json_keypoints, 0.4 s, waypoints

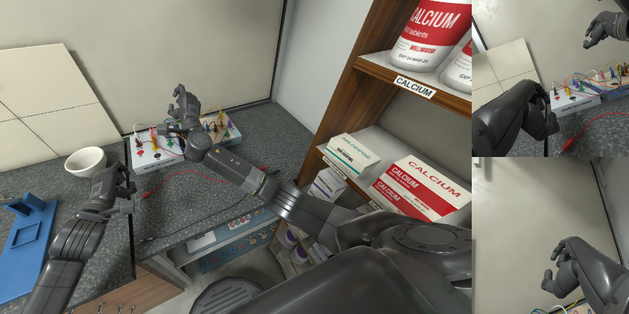R 659 -33 247, 88 39 -25, 44 -54 72, 11, tips 18 29 107, 18 66 108, 6 43 74, -10 40 66, -22 40 59. L 491 153 109, 58 -34 -74, -81 -12 -57, 10, tips 18 -29 107, 18 -65 108, 6 -43 74, -10 -40 66, -21 -39 60. Base. Camera 65 -28 571, 62 -25 -74, -37 -93 0
{"right": {"points": [553.4, -79.7, 277.4, 652.6, -24.4, 235.8, 666.4, -41.0, 258.1], "thumb": [17.7, 28.6, 106.7], "index": [17.6, 66.0, 107.7], "middle": [6.1, 43.3, 74.2], "ring": [-10.1, 39.9, 65.8], "little": [-21.8, 39.5, 59.4]}, "left": {"points": [421.7, 193.2, 198.2, 478.6, 151.0, 100.1, 503.1, 154.7, 117.4], "thumb": [17.7, -29.0, 106.8], "index": [17.6, -65.1, 108.3], "middle": [6.0, -43.3, 74.2], "ring": [-10.2, -40.4, 65.8], "little": [-21.1, -39.2, 59.7]}, "base": [0.0, 0.0, 0.000]}

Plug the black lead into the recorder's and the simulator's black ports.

{"right": {"points": [521.3, -101.3, 229.7, 617.5, -94.3, 156.6, 630.8, -111.0, 179.1], "thumb": [17.7, 28.8, 106.7], "index": [17.5, 66.0, 107.7], "middle": [5.8, 43.6, 73.7], "ring": [-10.2, 40.1, 65.7], "little": [-21.6, 39.5, 59.5]}, "left": {"points": [340.9, 158.5, 171.5, 410.2, 157.0, 72.4, 432.6, 155.6, 92.7], "thumb": [17.7, -29.1, 106.8], "index": [17.5, -65.5, 108.2], "middle": [5.8, -43.7, 73.7], "ring": [-10.3, -40.2, 65.7], "little": [-20.7, -39.3, 59.8]}}
